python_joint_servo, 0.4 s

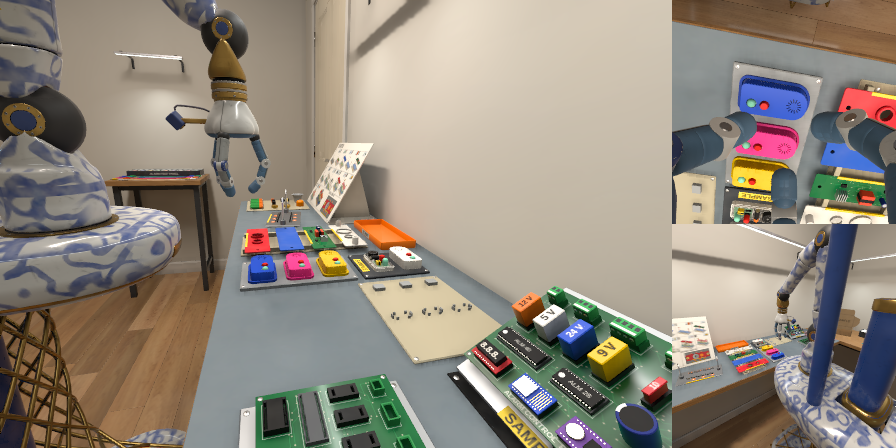R joints -9 -1 -12 134 0 47 -73, 354 -11 182, 1 0 -100, 32 95 0, 40, tips 0 -28 146, 24 14 146, -24 14 146. Torso joints 578. Base. Camera 401 -608 265, 23 94 -26, 97 -23 2
arm.servo_j([-0.164, -0.025, -0.202, 2.338, -0.005, 0.818, -1.279])
arm.gripper.move(0.040)
arm.move_thumb(0.000, -0.028, 0.146)
arm.move_index(0.024, 0.014, 0.146)
arm.move_middle(-0.024, 0.014, 0.146)
torso.move(0.578)
base.move(0.000, 0.000, 0.000)

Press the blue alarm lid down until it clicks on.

finish()
